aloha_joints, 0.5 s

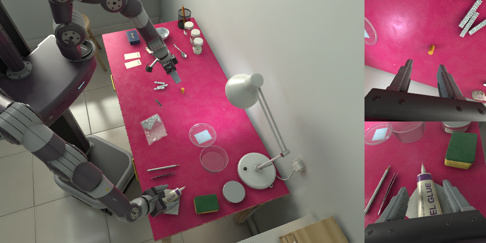R joints 5 82 35 29 -99 -44 -132, 606 -78 47, 37 66 -65, 87 -49 -1, 70. L joints 44 7 92 58 -91 -10 95, 372 431 135, 40 13 -91, -68 71 -19, 50. Torso joints 805. Camera 756 -338 1113, -21 48 -85, 89 45 3
[0.764, 0.125, 1.606, 1.014, -1.586, -0.182, 1.655, 0.53, 0.080, 1.430, 0.604, 0.511, -1.723, -0.774, -2.310, 0.74, 0.805]

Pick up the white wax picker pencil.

[0.764, 0.124, 1.607, 1.015, -1.586, -0.182, 1.655, 0.53, 0.189, 1.036, 0.870, 0.737, -1.716, -0.817, -2.455, 0.74, 0.805]
